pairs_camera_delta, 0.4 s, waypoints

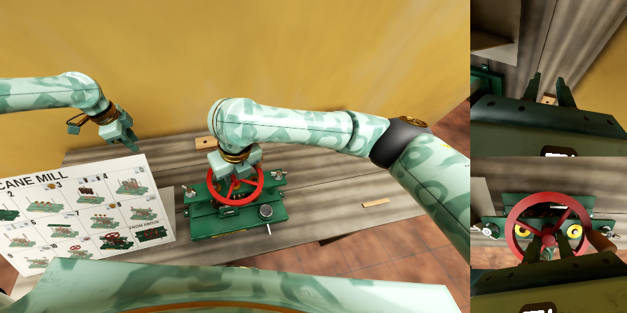R 0 57 484, 0 56 83, 89 -37 25, 30. L -332 -44 601, 13 52 84, -30 -79 54, 32. Base. Camera 622, 0 -57 -82

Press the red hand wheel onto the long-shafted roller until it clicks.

R: position x=+1 y=+4 z=+6 rotation rx=-0.1 ry=+0.0 rz=+0.0 grip=-30 | L: position x=+0 y=-1 z=+1 rotation rx=-0.1 ry=+0.0 rz=+0.1 | base forward=+0 left=+0 turn_left=+0.0
